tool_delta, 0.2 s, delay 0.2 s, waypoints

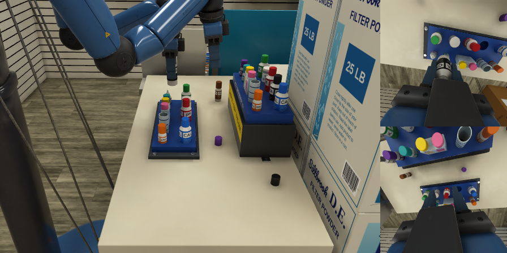R 77 321 956, 13 99 11, 1 11 -99, 42. L -57 402 1061, 3 100 1, -1 1 -100, 34. Base. Camera 566, 1 50 87, 100 -1 0

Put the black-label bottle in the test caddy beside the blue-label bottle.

R559603498499500500500 L538610500499496500466 B500500500
